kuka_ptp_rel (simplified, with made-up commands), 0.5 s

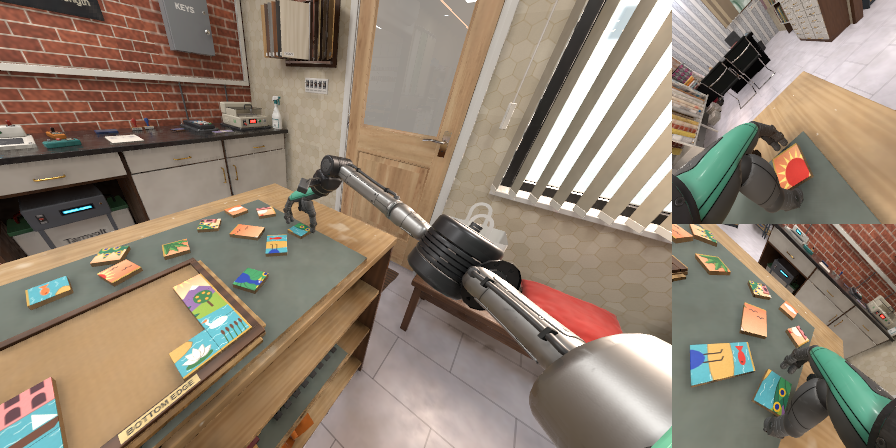R joints 90 19 -59 38 76 -64 -23, 747 -165 44, -1 1 -100, 82 57 0, 74, tips 15 2 124, 24 91 125, 7 91 125, -10 40 66, -22 39 59. L joints 113 58 -121 42 73 -84 97, 515 690 31, 0 0 -100, 37 -93 0, 67, tips 16 -8 124, 23 -89 125, 6 -89 125, -10 -40 65, -21 -39 59. Torso joints 186. Base. Camera 177 -34 403, 78 -34 -52, -36 -93 7

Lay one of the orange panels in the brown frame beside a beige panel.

R: PTP_REL {A1 0.01, A2 -0.04, A3 -0.01, A4 -0.06, A5 0.00, A6 0.01, A7 -0.02}
R: GRIP(73.4)
L: PTP_REL {A1 -0.48, A2 -0.03, A3 0.12, A4 -0.03, A5 0.06, A6 0.29, A7 0.22}
L: GRIP(64.9)
L: SET_thumb({thumb_x -0.9, thumb_y 5.9, thumb_z 0.0})
L: SET_index({index_x 0.0, index_y 0.3, index_z 0.0})
L: SET_middle({middle_x 0.0, middle_y -0.5, middle_z 0.8})
L: SET_ring({ring_x 0.0, ring_y 0.0, ring_z 2.1})
L: SET_little({little_x -0.4, little_y 0.5, little_z 1.9})
